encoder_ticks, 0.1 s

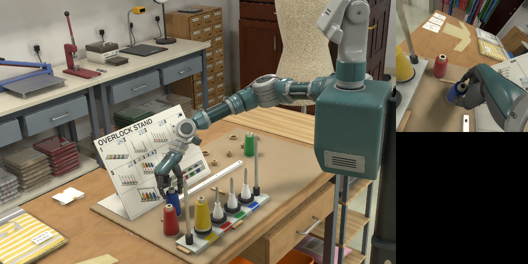R joints 79 22 -99 68 114 -42 -24, 602 58 100, -21 12 -97, 51 86 0, 25, tips 15 18 124, 15 75 126, 7 43 74, -10 40 66, -22 39 59. Torso joints 766. Base. Camera -174 1250 941, 44 -80 -40, -89 -46 -6
2944,2296,916,2816,3341,1572,1779,25,15,18,124,15,75,126,7,43,74,-10,40,66,-22,39,59,766,0,0,2048

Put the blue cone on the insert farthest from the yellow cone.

2944,2296,916,2816,3341,1572,1779,19,15,22,124,15,69,126,7,43,74,-10,40,66,-21,39,59,766,0,0,2048
